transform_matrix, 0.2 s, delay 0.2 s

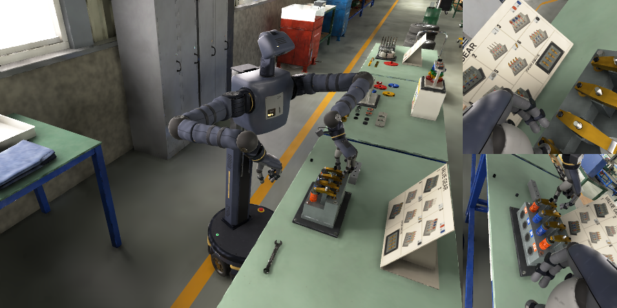R 451 -364 1088, 0 0 -100, 24 97 0, 24, tips 15 27 124, 23 66 126, 7 66 126, -10 40 66, -21 39 59. L 540 8 1029, 0 1 -100, -100 2 0, 19, tips 11 -33 123, 24 -66 125, 7 -67 125, -10 -40 66, -21 -39 60. Base. Camera 1140 -1126 1823, -65 55 -53, 63 77 3
right matrix: -0.970 0.242 -0.004 0.451 0.242 0.970 -0.002 -0.364 0.004 -0.003 -1.000 1.088; gripper: 0.024; thumb: 0.015 0.027 0.124; index: 0.023 0.066 0.126; middle: 0.007 0.066 0.126; ring: -0.010 0.040 0.066; little: -0.021 0.039 0.059
left matrix: -0.022 -1.000 0.000 0.540 -1.000 0.022 0.007 0.008 -0.007 0.001 -1.000 1.029; gripper: 0.019; thumb: 0.011 -0.033 0.123; index: 0.024 -0.066 0.125; middle: 0.007 -0.067 0.125; ring: -0.010 -0.040 0.066; little: -0.021 -0.039 0.060
base: 0.000 0.000 0.000

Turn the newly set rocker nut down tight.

right matrix: -0.970 0.242 -0.004 0.450 0.242 0.970 -0.001 -0.365 0.003 -0.001 -1.000 1.088; gripper: 0.023; thumb: 0.015 0.028 0.124; middle: 0.007 0.066 0.125
left matrix: -0.021 -1.000 -0.002 0.527 -1.000 0.021 0.006 0.000 -0.006 0.002 -1.000 1.028; gripper: 0.025; thumb: 0.019 -0.026 0.125; ring: -0.010 -0.040 0.065
